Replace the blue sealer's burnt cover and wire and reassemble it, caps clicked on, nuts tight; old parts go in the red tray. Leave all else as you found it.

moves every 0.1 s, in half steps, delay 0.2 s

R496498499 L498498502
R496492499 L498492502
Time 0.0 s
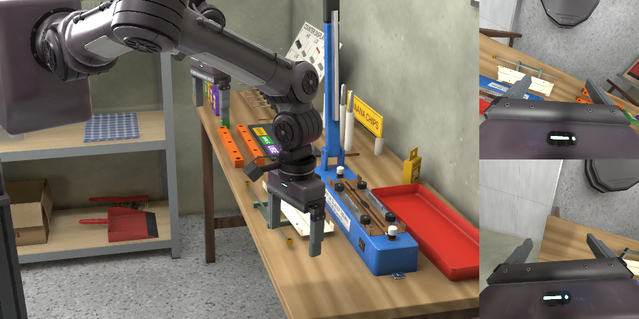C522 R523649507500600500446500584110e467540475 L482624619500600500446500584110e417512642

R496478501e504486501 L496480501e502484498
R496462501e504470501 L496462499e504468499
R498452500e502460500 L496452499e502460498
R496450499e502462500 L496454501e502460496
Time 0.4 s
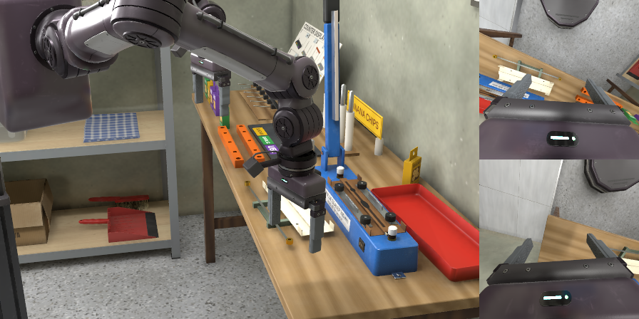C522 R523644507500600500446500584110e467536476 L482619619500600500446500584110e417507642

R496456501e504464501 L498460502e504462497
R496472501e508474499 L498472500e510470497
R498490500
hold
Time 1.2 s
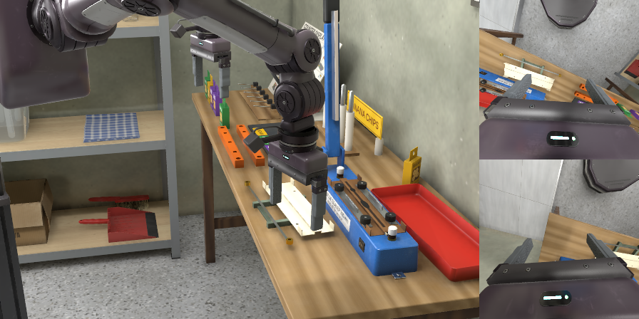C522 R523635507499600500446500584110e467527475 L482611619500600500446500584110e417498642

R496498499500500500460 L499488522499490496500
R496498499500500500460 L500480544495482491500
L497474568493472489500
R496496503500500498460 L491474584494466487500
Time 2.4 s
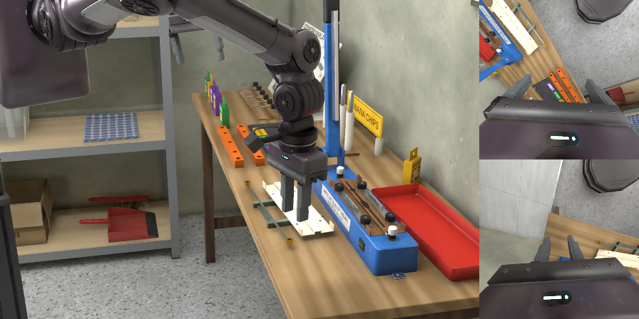C522 R523636507499600500446499584033e467527475 L472603662520598496409520537110e389504681

L439514565496468498500e429572565
L436516562496468498500e429570551
L430520556496468499500e426568539
L427524549496470499500e428558525
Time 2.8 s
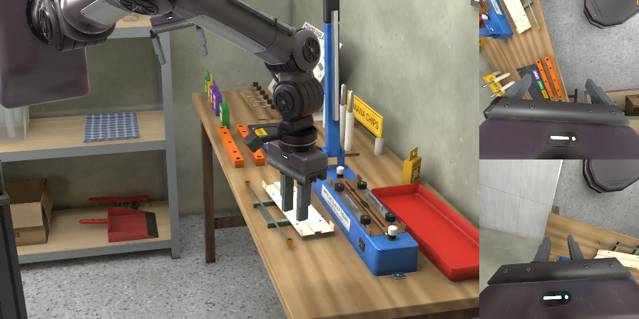C522 R523635507499600500446499584033e467527475 L459605677524597498404524512110e372519695

L424526543496470501500e429550515
L423526536496470501500e431546507
L422532530496472501500e429546501
L426532523496474501500
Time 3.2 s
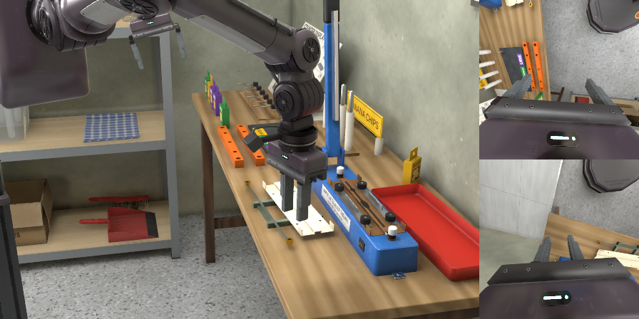C522 R523635507499600500446499584033e467527475 L440612687523597501404523486110e354531699

L440524514496480501500
L459516509498486502500
L479508503
hold
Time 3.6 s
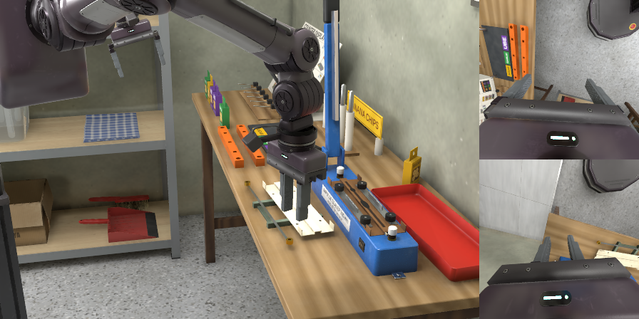C522 R523635507500600500446499584033e467527475 L429617690523597501406522472110e341541698

hold
hold
hold
hold
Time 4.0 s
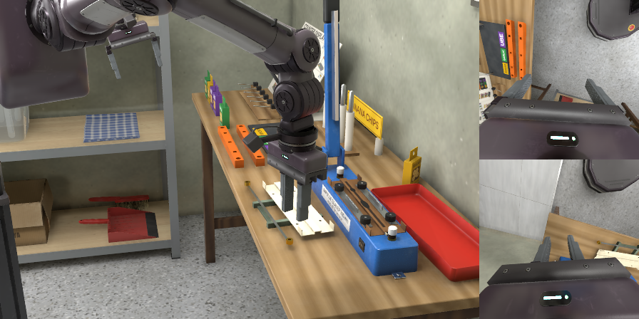C522 R523635507499600500446499584033e467527475 L429617690522598502406522472110e341541698

R494496499 L496498501
R494494499 L494498501
hold
hold
hold
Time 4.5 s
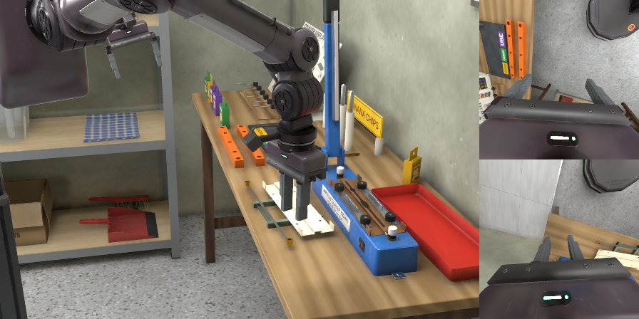C522 R523635507500600500446500584033e467526475 L429617690522597501406522472110e340542698

hold
R496500499
R494504501500502500500
R489508505502504500500
R485514508506506503500e497520490
R482518512508510503500e496530485
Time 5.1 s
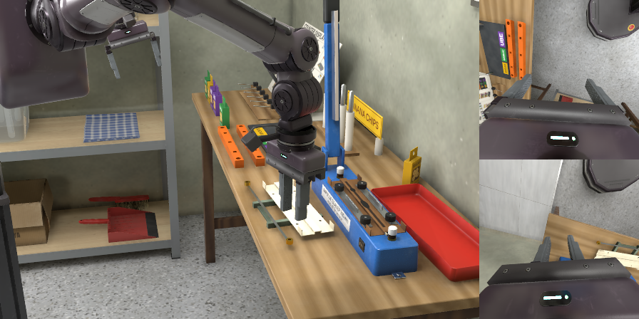C522 R522636507499600501447499585033e467527475 L429617690522597501406522472110e340542698

R480522516508512503500e496532485
R475528523509510505500e500536488 L498498500
R472532533511510507500e502544488
R468534542511512507500e503548490
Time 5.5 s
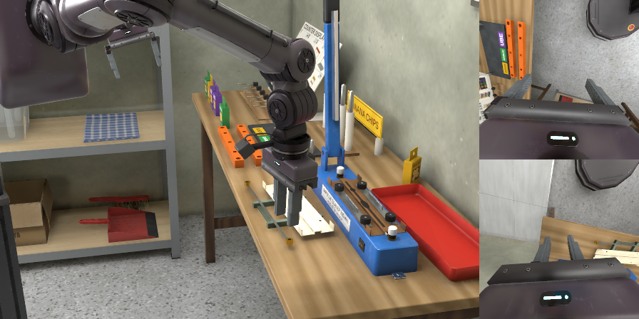C522 R518641512496600508455492589033e466533472 L429617690522597501406522472110e340542698

R467536552511512507500e503552490
R464536564513510510500e510558497
R462534576515506510500e514556500
R461532584513504510500e521556509
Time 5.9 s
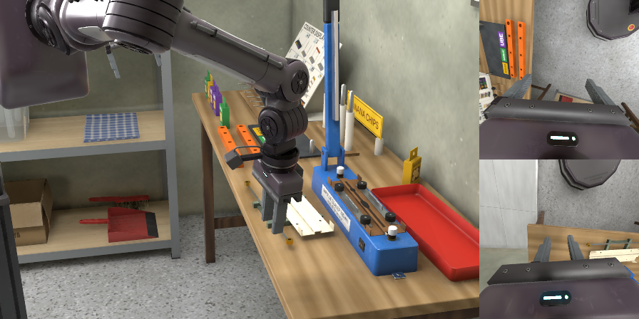C522 R512649521492598516462482591033e467544470 L429617691522597501406522472110e340542698

R460526592511504511500
R457522595511500511500
R459516598509496509500e535548529
R459510598507494507500e543536540
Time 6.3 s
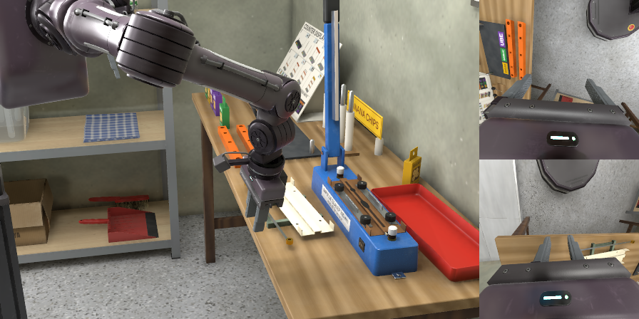C522 R504655541484595525467471590033e472557474 L429617691522598501406522472110e340541698

R459502602505492505500e546530546
R460498590501490504500e546526550
R464494578500488502500e545516554
R469492569496488498500e547502558
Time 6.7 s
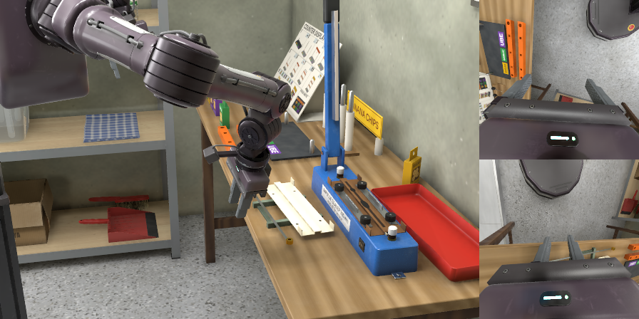C522 R494658564477593528464465586033e481563483 L429617691522597501406522472110e340542698

R473490557495488495500e543492556
R480488546493488493500e541484558
R487488535491488493500e539476559
R495488524489488491500e533474557
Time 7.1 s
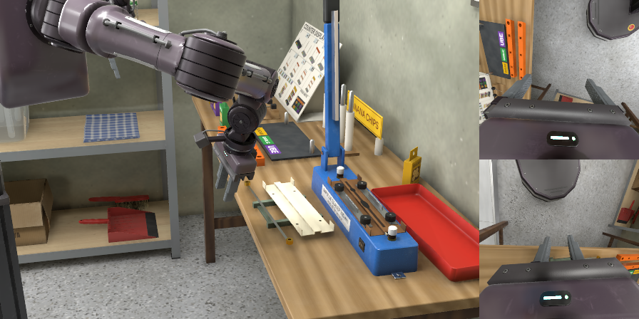C522 R489656577477595523456469584033e491562495 L429617691522598501406522472110e340542698

R500490514488490486500e528468552
R505490507488492486500e524460549
R510488501490492487500e520462545
R514488498490494487500e513466540 Le508496501
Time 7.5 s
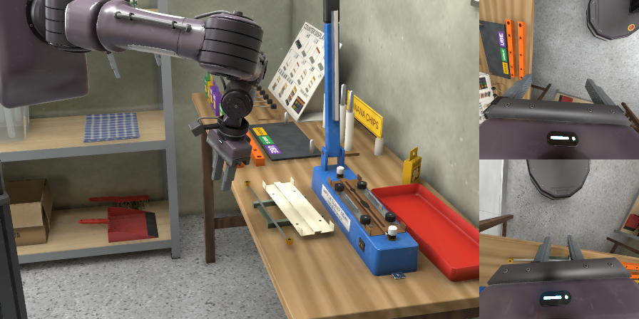C522 R488654582485598511446482582033e497554506 L428617691522598501406522472110e340542698

R517488494490496487500e511464538
R517488492492496487500e508470531 Le504502501
R515490492493498489500e505472527
R513492492493498491500e503482521
